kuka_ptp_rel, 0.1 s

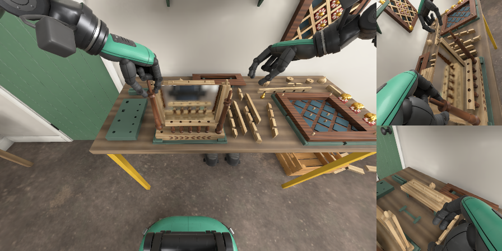R joints 79 68 -50 98 -72 66 -164, 552 -221 210, -19 53 -82, 94 35 0, 28, tips 14 25 124, 24 68 125, 6 68 125, -10 40 66, -22 39 59. L joints 109 63 -77 122 99 -64 1, 462 103 221, 8 -1 -100, -50 86 -5, 5, tips 15 -33 124, 16 -62 125, 7 -45 63, -10 -43 56, -22 -42 51. Torso joints 169. Base. Head 0 38. Camera 181 0 424, 63 0 -78, 0 -100 0

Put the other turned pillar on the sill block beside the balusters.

R: GRIP(28.9)
L: GRIP(0.0)
